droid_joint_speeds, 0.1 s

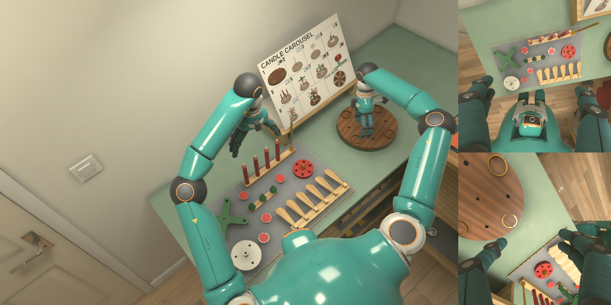R joints 107 77 -105 68 119 -93 -154, 478 -448 171, -22 6 -97, -92 32 23, 83, tips 0 -54 146, 12 46 147, -12 46 147. L joints 128 32 -67 63 -66 113 -23, 440 -9 414, 0 0 -100, 0 -100 0, 126, tips 0 75 145, 12 -74 147, -12 -74 147. Torso joints 476. Base. Camera -161 193 1286, 56 -11 -82, -38 -92 -14

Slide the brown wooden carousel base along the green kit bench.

[-0.31, -0.14, -0.08, -0.08, 0.06, 0.36, -0.17, 0.44, 0.000, 0.030, -0.001, 0.000, 0.024, -0.001, 0.000, 0.024, -0.001, 0.05, 0.00, 0.01, -0.02, 0.00, 0.02, -0.01, 0.00, 0.000, 0.000, 0.000, 0.000, 0.000, 0.000, 0.000, 0.000, 0.000, -0.009, 0.000, 0.000, 0.00]
